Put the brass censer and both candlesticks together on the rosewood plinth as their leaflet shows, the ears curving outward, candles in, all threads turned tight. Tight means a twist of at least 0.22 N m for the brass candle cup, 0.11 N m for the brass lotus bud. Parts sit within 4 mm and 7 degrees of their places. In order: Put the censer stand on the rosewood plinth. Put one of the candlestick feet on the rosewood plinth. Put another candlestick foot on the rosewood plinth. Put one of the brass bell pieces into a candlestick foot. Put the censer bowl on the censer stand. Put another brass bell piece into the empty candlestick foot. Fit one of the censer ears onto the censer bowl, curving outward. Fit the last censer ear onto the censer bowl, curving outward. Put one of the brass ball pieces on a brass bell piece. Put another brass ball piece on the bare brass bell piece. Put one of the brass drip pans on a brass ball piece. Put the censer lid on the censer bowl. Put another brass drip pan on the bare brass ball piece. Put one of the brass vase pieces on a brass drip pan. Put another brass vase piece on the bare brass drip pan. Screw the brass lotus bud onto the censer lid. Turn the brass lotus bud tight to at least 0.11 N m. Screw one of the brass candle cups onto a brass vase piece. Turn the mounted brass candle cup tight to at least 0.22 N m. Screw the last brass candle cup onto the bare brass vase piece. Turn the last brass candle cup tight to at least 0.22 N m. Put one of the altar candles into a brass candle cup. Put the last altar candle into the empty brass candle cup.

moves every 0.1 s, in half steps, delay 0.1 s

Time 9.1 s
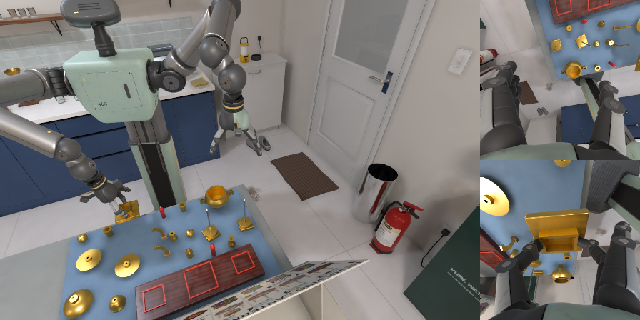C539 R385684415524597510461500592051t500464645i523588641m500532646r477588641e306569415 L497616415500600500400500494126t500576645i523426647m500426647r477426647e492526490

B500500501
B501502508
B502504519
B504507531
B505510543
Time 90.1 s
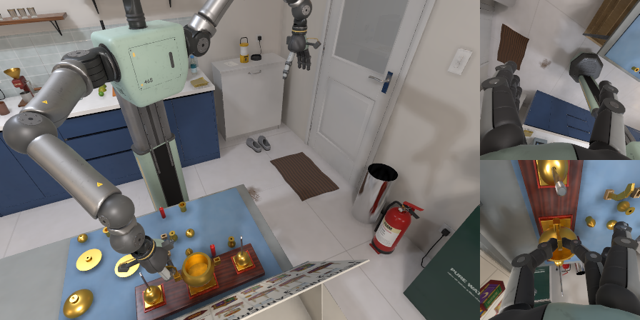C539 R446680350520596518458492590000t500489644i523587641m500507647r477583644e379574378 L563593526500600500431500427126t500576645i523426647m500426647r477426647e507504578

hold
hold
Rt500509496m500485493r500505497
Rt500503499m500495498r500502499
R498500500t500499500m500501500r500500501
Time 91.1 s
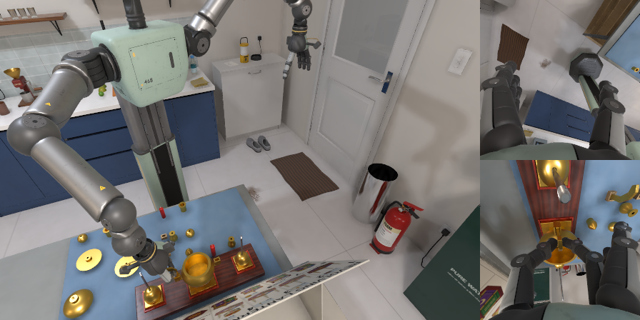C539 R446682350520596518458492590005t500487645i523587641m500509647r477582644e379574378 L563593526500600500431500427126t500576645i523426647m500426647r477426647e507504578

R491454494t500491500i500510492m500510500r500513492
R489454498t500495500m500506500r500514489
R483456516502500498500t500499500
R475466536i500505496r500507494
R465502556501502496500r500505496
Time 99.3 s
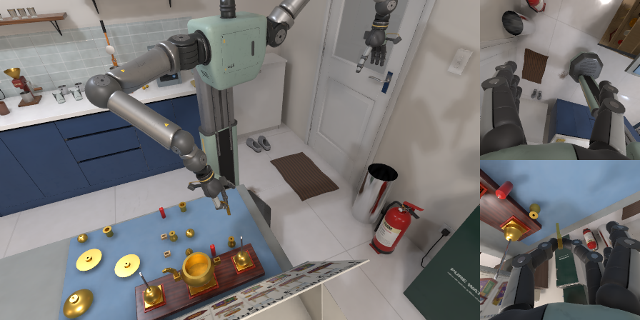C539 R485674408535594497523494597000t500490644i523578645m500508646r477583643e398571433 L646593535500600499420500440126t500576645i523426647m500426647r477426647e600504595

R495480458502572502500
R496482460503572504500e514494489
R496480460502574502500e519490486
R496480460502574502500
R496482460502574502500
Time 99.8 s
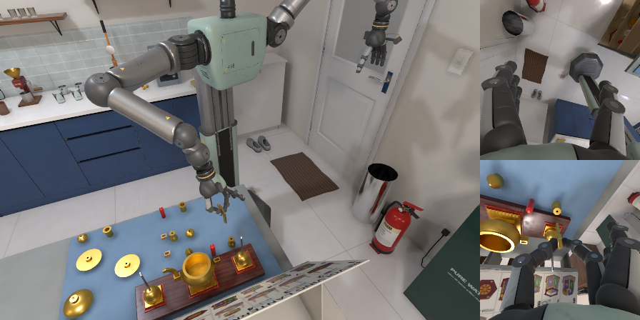C539 R484669396525595479579493561000t500490644i523578645m500508646r477583643e401569431 L646593534500600500420500440126t500576645i523426647m500426647r477426647e600503595

R495482458502574502500
R495480458502572502500
R495480458502572502500
R495480458502574500500
R497480458502574500500e558494474
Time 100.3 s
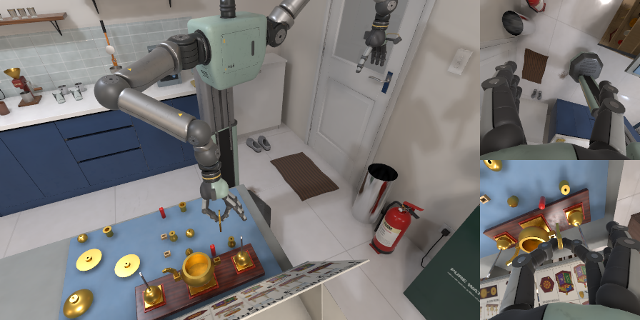C539 R482665383506595471600492497000t500490644i523578645m500508646r477583643e411570425 L646593534500600500420500440126t500576645i523426647m500426647r477426647e600504595

R495480458504574499500e562492475
R495478456502574498500e563496479
R495482458502574498500e565490478
R496490460502572498500e573476479
R495494454502574498500e576482482
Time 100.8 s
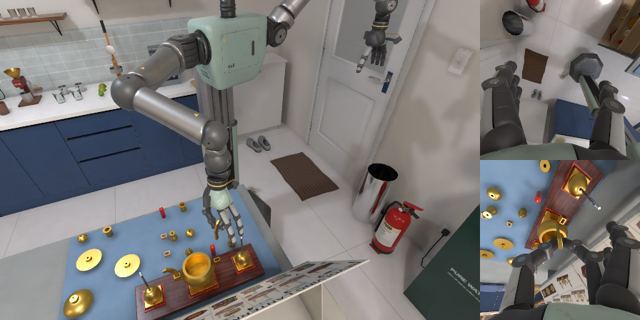C539 R481661372489596476575492434000t500490644i523578645m500508646r477583643e428566420 L646593535500600500420500440126t500576645i523426647m500426647r477426647e600504595

R495514456500570498500e577504486
R493544465500560498500
R496556478500538498500
R498554492500514500500
R496536501
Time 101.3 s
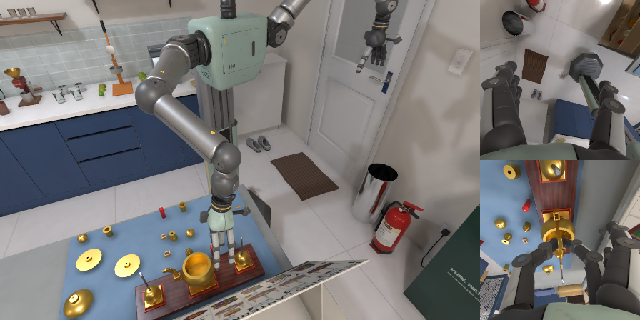C539 R480672363481597484539493408000t500490644i523578645m500508646r477583643e442572418 L646593534500600500420500440126t500576645i523426647m500426647r477426647e600504595

hold
R499498504498500498500
hold
hold
R502506502
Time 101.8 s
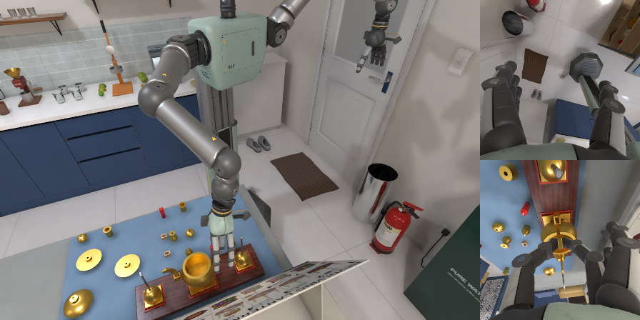C539 R480673364481597483539492408000t500490644i523578645m500508646r477583643e442573418 L646593535500600499420500440126t500576645i523426647m500426647r477426647e600504595

R504514501
R503516504
R500514502
R498512502
R498510502
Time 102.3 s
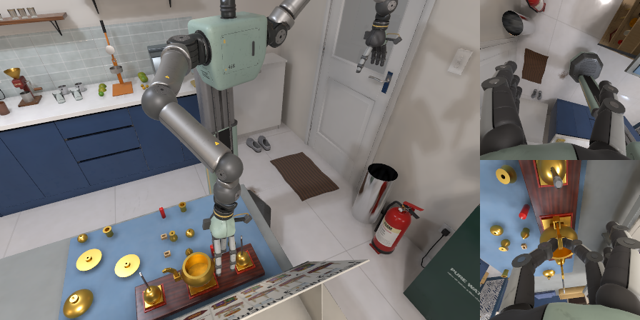C539 R481678364481597483539492408000t500490644i523578645m500508646r477583643e444575418 L646593534500600500420500440126t500576645i523426647m500426647r477426647e600504595

R496506503
hold
hold
hold
R498504502
R498510502500498498500
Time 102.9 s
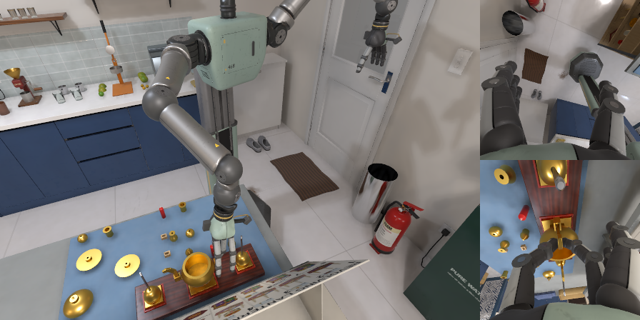C539 R481679364481597483539492408000t500490644i523578645m500508646r477583643e444576418 L646593535500600500420500440126t500576645i523426647m500426647r477426647e600504595

R498512502
R498510500502500498500
hold
R498500502
hold
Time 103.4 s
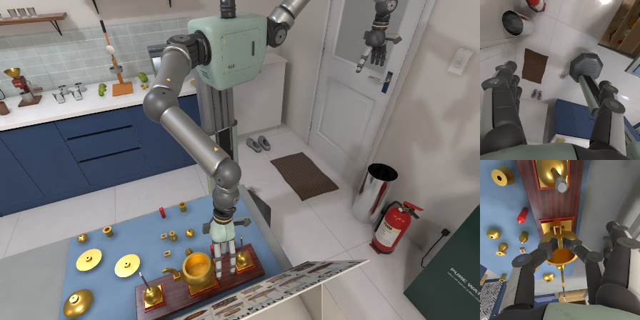C539 R481682363483597484539492408000t500490644i523578645m500508646r477583643e444577418 L646593534500600500420500440126t500576645i523426647m500426647r477426647e600504595

hold
Rt500509496m500486494r500499500
R498500502t500503499m500495498
Rt500499500m500501500r500501500
R498500502500498500500r500501500
Rt500499500
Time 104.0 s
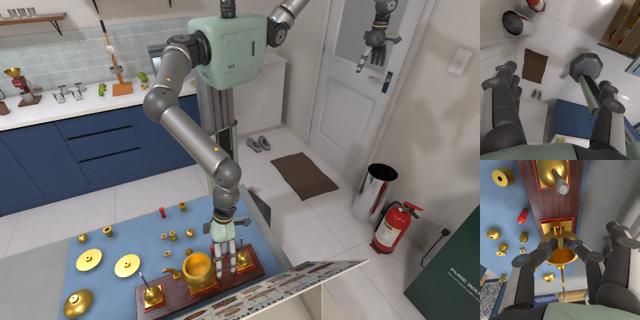C539 R481682364483597484540492409003t500489644i523578645m500510647r477583643e444577418 L646593535500600500420500440126t500576645i523426647m500426647r477426647e600504595

R498496502t500499500m500500499
R501480504t500496500i500503499m500503500r500502499
R506462507t500492500i500510495m500508500r500508495
R506454509t500489500i500514493m500511500r500513491
R505452513t500488500i500514492m500512500r500513491e497474496
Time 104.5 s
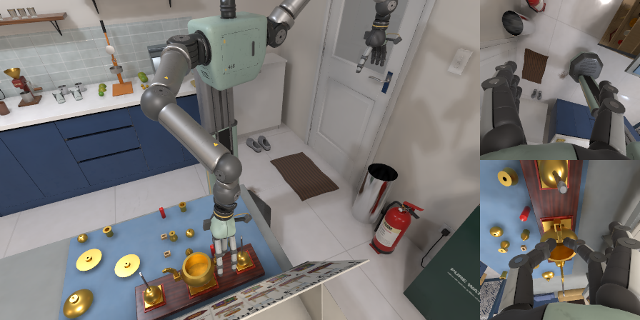C539 R482676365483597484540492409017t500482644i523586641m500516646r477589640e442574418 L646593534500600500420500440126t500576645i523426647m500426647r477426647e600504595

R499448525500494502500t500487500i500513492m500512500r500510492e484468499
R485450538499486504500t500487500i500511492m500512500r500508493e464472501
R464476552498476509500i500508494m500509500e452474504
R444508565498468511500m500506500r500504497e444478508
R437524570498464511500i500502498
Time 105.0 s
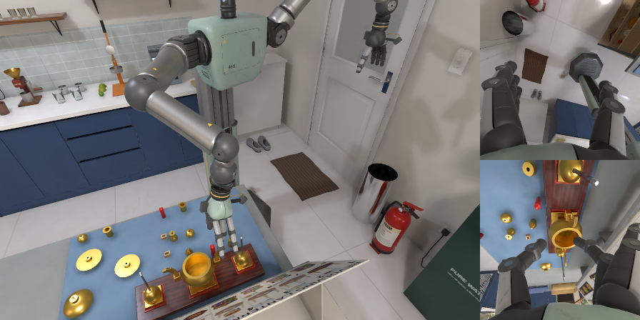C539 R476668376481596479555493417047t500467645i523601631m500531646r477602630e430566419 L646593535500600500420500440126t500576645i523426647m500426647r477426647e600504595

R435528571498462511500r500501499
R433530571498462511500i500502498
R435528571496464511500i500503497
R437528570494464511500
R435532571494464509500
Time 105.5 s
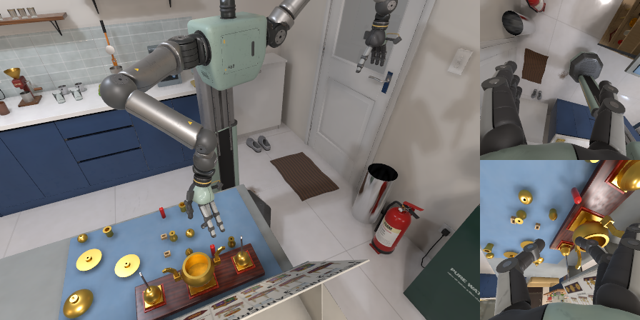C539 R458676394480593468581497442049t500466645i523600631m500532646r477602629e411569425 L646593534500600500420500440126t500576645i523426647m500426647r477426647e600504595

R440548566493468508500
R447566558493472508500
R463586538497480505500
R481598518498490502500
R495586505e522546496
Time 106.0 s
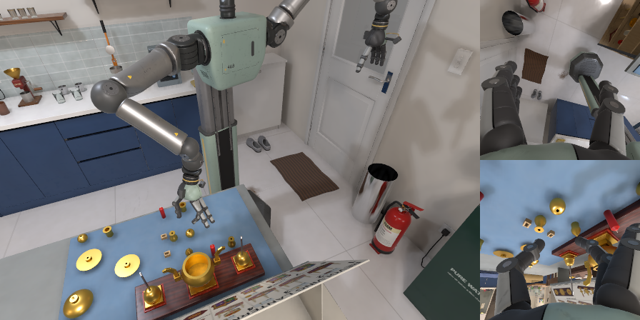C539 R447696406483590460592500461049t500466645i523600631m500532646r477602629e404577429 L646593535500600499420500440126t500576645i523426647m500426647r477426647e600504594

R500564502
R498536502
hold
hold
hold
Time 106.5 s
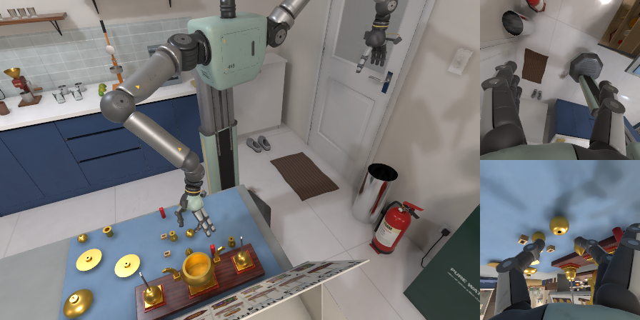C539 R447705406483590460592500461049t500466645i523600631m500532646r477602629e407582429 L646593534500600500420500440126t500576645i523426647m500426647r477426647e600504595

hold
hold
hold
R502498500
hold
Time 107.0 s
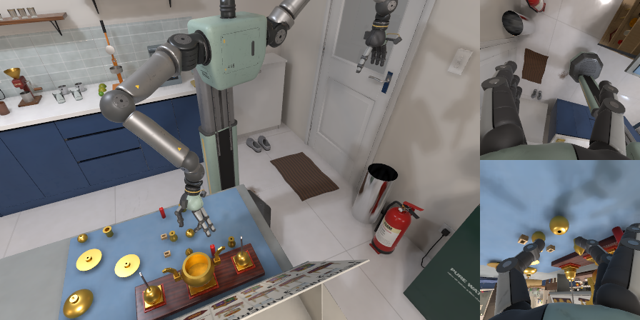C539 R447705406483590460592500461049t500466645i523600631m500532646r477602629e407582429 L646593534500600500420500440126t500576645i523426647m500426647r477426647e600504595

hold
R498500500
hold
R498512502
R498532502
R498544502
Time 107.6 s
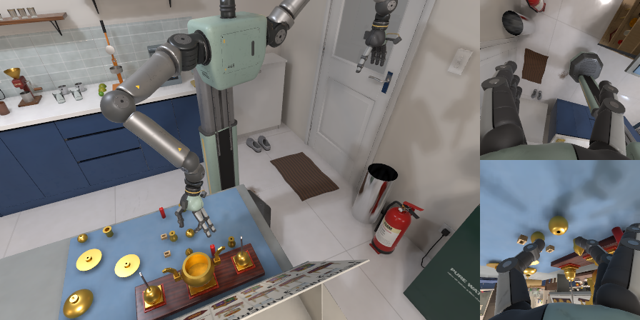C539 R447707406483590460592500461049t500466645i523600631m500532646r477602629e408584429 L646593535500600500420500440126t500576645i523426647m500426647r477426647e600504595

R498540502
R498526502
hold
hold
hold
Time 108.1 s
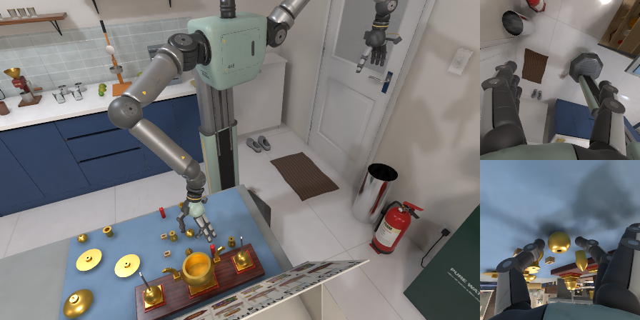C539 R447714406483590460592500461049t500466645i523600631m500532646r477602629e411587428 L646593534500600500420500440126t500576645i523426647m500426647r477426647e600504595

hold
hold
R498500502
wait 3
R498498502t500503500i500502498m500497500
R498498502500500498500t500505500m500495500
hold
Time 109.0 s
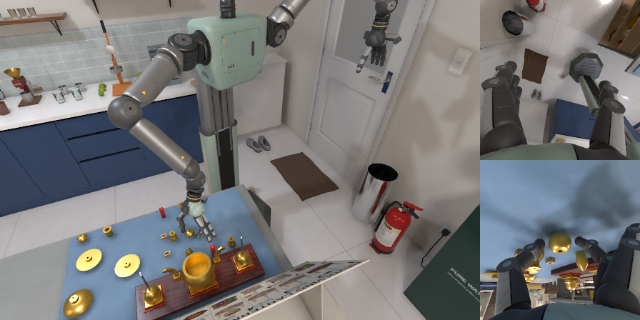C539 R447714406483590460592499461046t500467645i523600632m500530646r477602629e411587429 L646593535500600500420500440126t500576645i523426647m500426647r477426647e600504595

R498498502t500505500m500495500
Rt500504500m500495500
Rt500505500m500495500
Rt500504500m500495500
R500498502500498500500t500501500m500499500
Rt500506498i500502498m500490497r500498502
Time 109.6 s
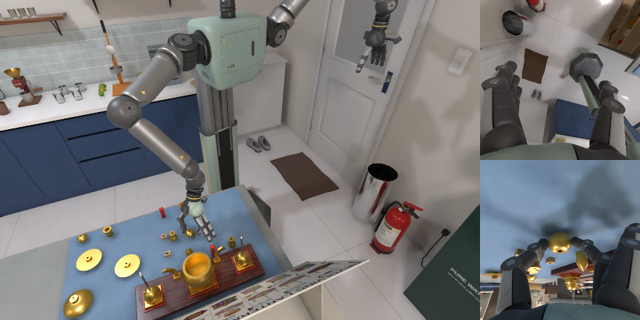C539 R447714406484590460592499461035t500473645i523600632m500525647r477602629e410587429 L646593534500600500420500440126t500576645i523426647m500426647r477426647e600504595

Rt500512496i500499501m500481493r500496504
Rt500516495i500495504m500476491r500494505
R498498500i500494505r500494505
R498494500t500516495i500493505m500477492r500494505
R498488502i500494504r500494505
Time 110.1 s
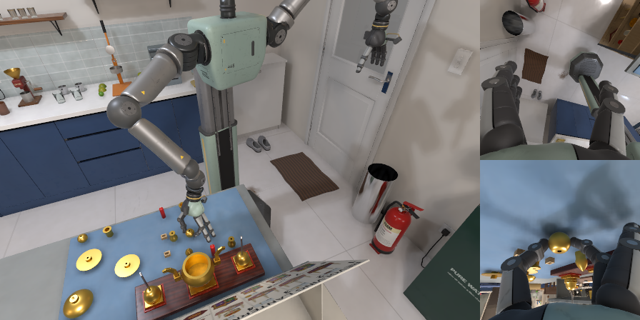C539 R447714406484590460592499461032t500474644i523595636m500523646r477597634e410587429 L646593534500600500420500440126t500576645i523426647m500426647r477426647e600504595

R500474502r500493505
R498458502i500495503r500493504
R498434502i500494503r500496503e475466505
R500414500i500494503r500495503e469458508
R511406496500498500500i500495503r500495503e473460508
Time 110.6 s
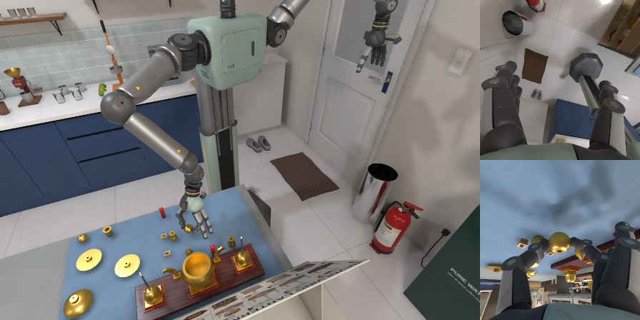C539 R447703406484590460592499462032t500474644i523585642m500523646r477589640e404580430 L646593534500600500420500440126t500576645i523426647m500426647r477426647e600504595

R522402487500496500500i500495503r500498501
R540414475500494500500i500495502r500498501
R557428461500494502500i500498501r500498501
R572440454500492502500i500499500
R578448451498490500500i500498500r500498501
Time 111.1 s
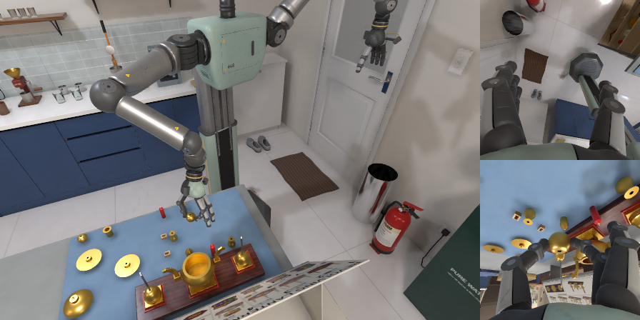C539 R457680400486590459594499466032t500474644i523580645m500523646r477584643e406573428 L646593535500600500420500440126t500576645i523426647m500426647r477426647e600504595

R578450451498490500500e563480468
R578450451500490500500
R576450453500490500500
R576450453500490500500r500498501
R576450452498490500500
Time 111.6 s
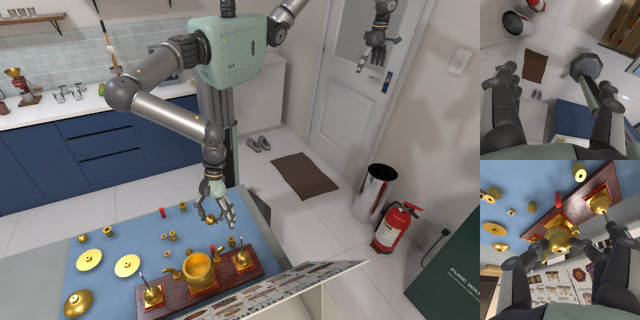C539 R479667386490590458597499476032t500474644i523577645m500523646r477582643e422569421 L646593534500600500420500440126t500576645i523426647m500426647r477426647e600503595

R576452452498488500500
R576458453500488500500
R574468454500490500500e569486486
R547504470498494500500e554500493
R523532485e536514497
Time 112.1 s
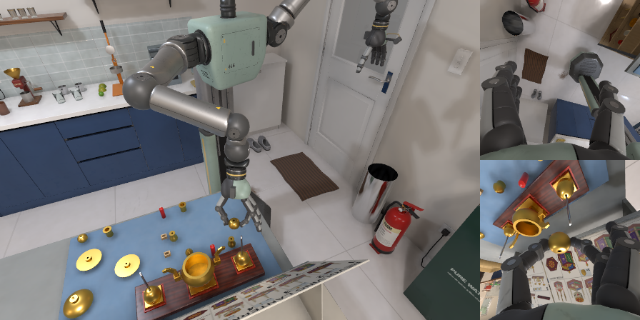C539 R499657373494590457599500485032t500474644i523577645m500523646r477581644e437566418 L646593534500600500420500440126t500576645i523426647m500426647r477426647e600504595

R504530497
hold
hold
hold
R500506502500500502500
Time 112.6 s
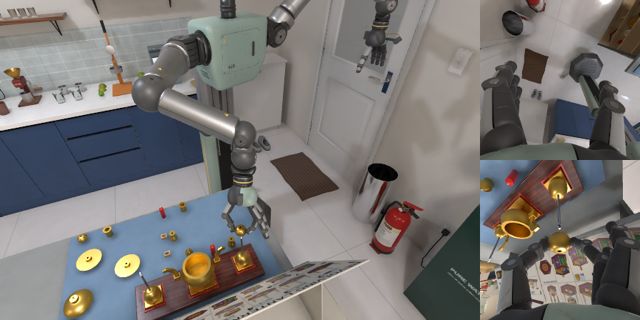C539 R501662372494590456599499485032t500474644i523577645m500523646r477581644e439568418 L646593535500600500420500440126t500576645i523426647m500426647r477426647e600504595

R502516500
R500518500500500502500
R498514502
R496512503
R496510503
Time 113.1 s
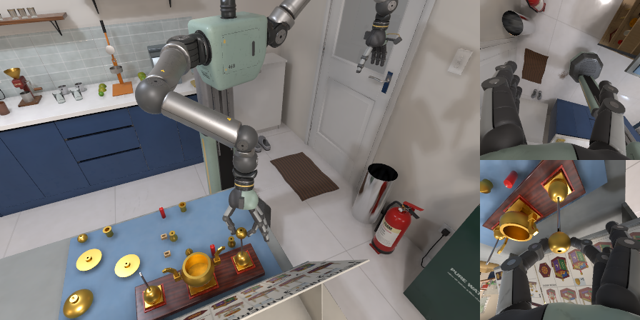C539 R501666372493590457599501485032t500474644i523577645m500523646r477581644e441569418 L646593534500600500420500440126t500576645i523426647m500426647r477426647e600504595

hold
R498500502
hold
hold
R498522500
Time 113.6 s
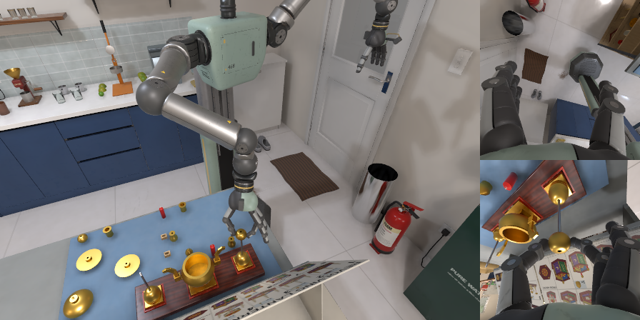C539 R501668372493590457599501485032t500474644i523577645m500523646r477581644e441570418 L646593535500600500420500440126t500576645i523426647m500426647r477426647e600504595

R498548502
R499572504
R498582500
R496580501e532540506
R496566503498500500500
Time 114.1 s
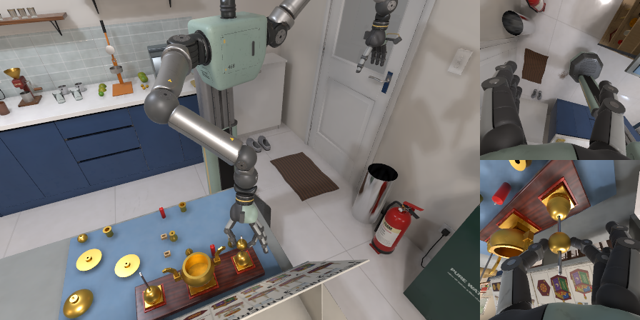C539 R501685372492590457599501485031t500474644i523577645m500523646r477581644e445578418 L646593534500600500420500440126t500576645i523426647m500426647r477426647e600504595

R498546502
R498528502
R498512502
hold
R498498502
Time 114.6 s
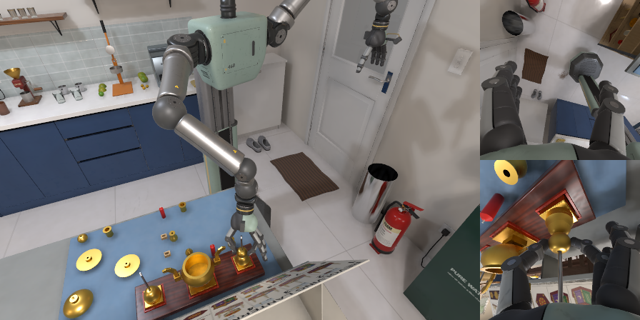C539 R501694372492590456599501485031t500474644i523577645m500523646r477581644e449584420 L646593535500600500420500440126t500576645i523426647m500426647r477426647e600504595

hold
Rt500512496m500483494
Rt500504499m500494499
Rt500499500m500500501
Rm500501500
Rt500499500
R498500500t500499500m500500499
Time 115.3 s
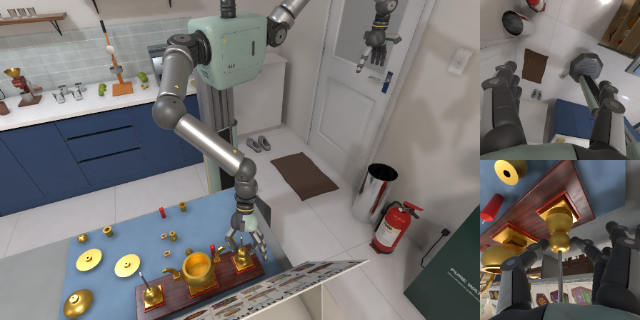C539 R501694372492590456599501485036t500472645i523577645m500525647r477581644e448584420 L646593535500600500420500440126t500576645i523426647m500426647r477426647e600504595

R498496502t500497500i500503499m500503499r500503499
R500482508t500492500i500510495m500508500r500509495
R501466516500498500500t500493500i500514493r500514491
R500460520t500496500i500517490m500505500r500513491
R497462523500494500500r500512491
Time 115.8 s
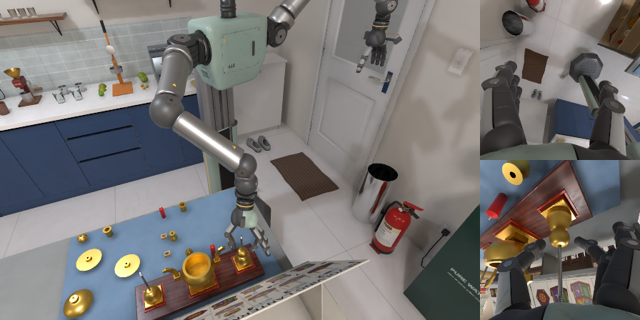C539 R502690374493590456599501486048t500466645i523588640m500532646r477591639e447582419 L646593534500600500420500440126t500576645i523426647m500426647r477426647e600504595

R488474519500484500500i500510492r500508493
R479486519500474500500i500507494r500505495
R473494518500468500500r500503497
R471494518500464500500i500503497r500502498
R469494519500462500500i500502499e438482509
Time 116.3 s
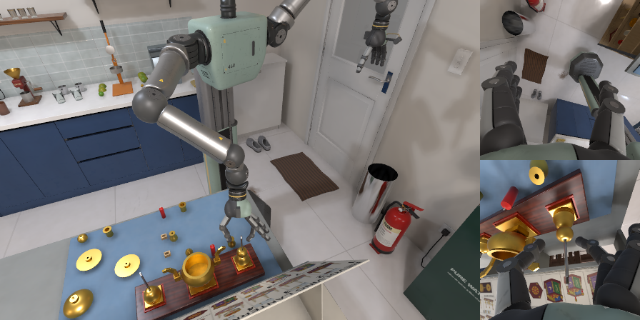C539 R498685379502589455600501507049t500466645i523601630m500533646r477598633e436577419 L646593535500600500420500440126t500576645i523426647m500426647r477426647e600504595

R470494521502462500500e439480511
R472494520502462498500r500505495e440484515
R471494518500462498500
R471494518500462500500
R471494518500462500500
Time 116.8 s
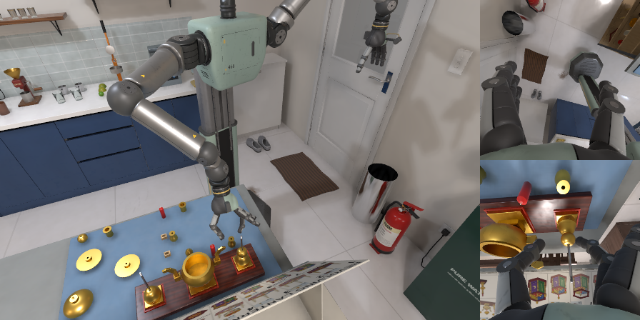C539 R490683384519589460589501545049t500466645i523603629m500533646r477598633e415572424 L646593535500600500420500440126t500576645i523426647m500426647r477426647e600504595

R471494518500462500500
R473494518500464498500
R477494517500470498500e460502523
R482496512500478500500e471502516
R489498506500486500500e486504509
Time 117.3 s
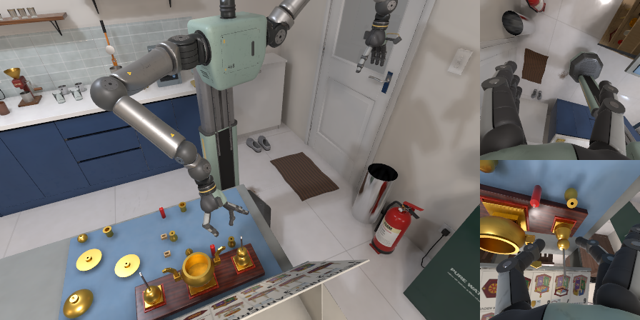C539 R484682388530589466574501568049t500466645i523603629m500533646r477598633e404572429 L646593535500600500420500440126t500576645i523426647m500426647r477426647e600504595

R496498503
hold
hold
hold
B499495499
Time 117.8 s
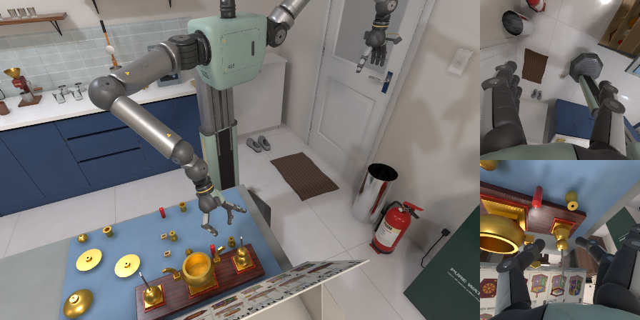C539 R483682389531589467571501571049t500466645i523603629m500533646r477598633e402572430 L646593534500600500420500440126t500576645i523426647m500426647r477426647e600504595

B498486496
B496476493
B494467490
B493458488
B492451486
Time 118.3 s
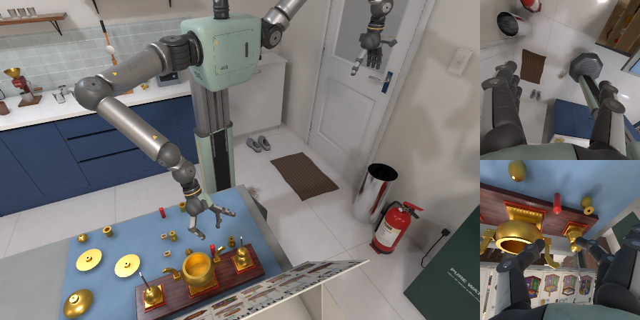C539 R469682384530589466573501569049t500466645i523603629m500533646r477598633e391572428 L636594526500600499419499442126t500576645i523426647m500426647r477426647e593504588

B490446484
B489440482
R500498502500500500500 B489438482
B489436481
B488435480
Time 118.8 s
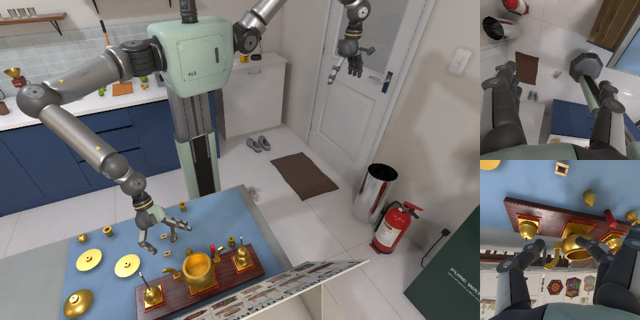C539 R430682370528589465577501564049t500466645i523603629m500533646r477598633e356572420 L605593502500600500415500447126t500576645i523426647m500426647r477426647e567504568

R498498502 B488435481
B489439482
B490443483
B491449484
B492456487
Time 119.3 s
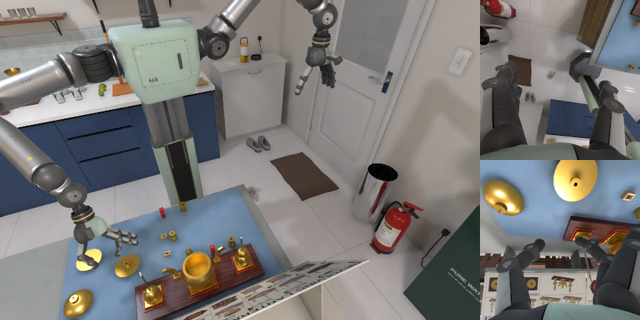C539 R382682359526589463581500558049t500466645i523603629m500533646r477598633e310572413 L567592476501600500412500453126t500576645i523426647m500426647r477426647e532504543

B494463489
B495471492
B497481494
B498491497
hold
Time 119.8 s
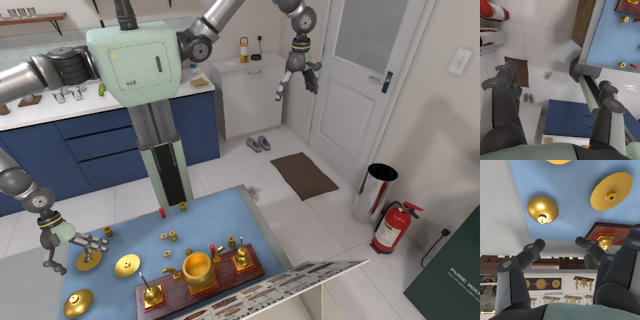C539 R365682355525589462583500556049t500466645i523603629m500533646r477598633e294572412 L552593468500600500410500456126t500576645i523426647m500426647r477426647e520504536

hold
hold
hold
hold
hold
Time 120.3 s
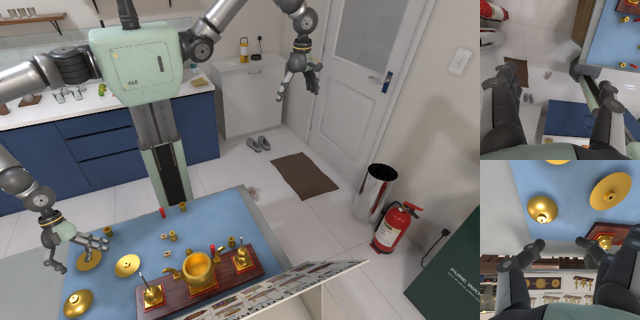C539 R366682356524589462583501556049t500466645i523603629m500533646r477598633e294572412 L554593468500600499410500456126t500576645i523426647m500426647r477426647e519504536

hold
hold
hold
R493502514500486500500
R483510526500470500500
